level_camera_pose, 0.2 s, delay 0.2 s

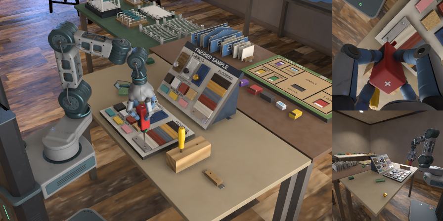R -108 921 1270, 3 100 0, 82 -2 57, 35, tips 0 -27 156, 27 0 156, 0 27 157, -27 0 156. Base. Camera 1137, -1 58 82, 100 1 0
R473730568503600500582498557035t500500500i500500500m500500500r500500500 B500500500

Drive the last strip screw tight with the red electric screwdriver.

R473732568503600500582498557020t500521489i468500482m500466480r534501480
